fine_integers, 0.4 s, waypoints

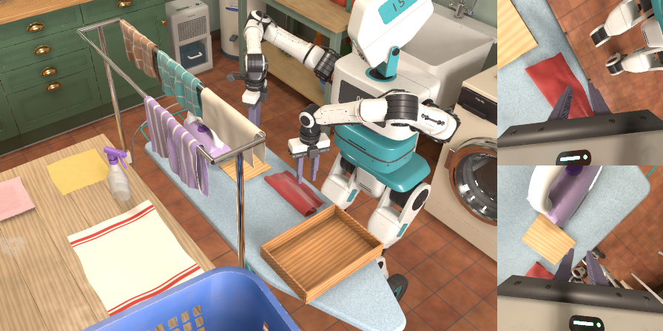R 369 -290 988, 0 0 -100, -87 -49 0, 31. L 365 -25 915, 0 0 -100, -91 41 0, 40. Base. Camera 1356 843 2102, -49 -58 -66, -76 65 -1
36855,-29041,98790,27126,-15815,32,3084,36532,-2471,91525,-17112,26346,55,3972,0,0,0

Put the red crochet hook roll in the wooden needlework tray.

36853,-29039,98792,27125,-15816,34,3083,38816,-2299,93073,-18787,25180,48,6372,-11,-1,0
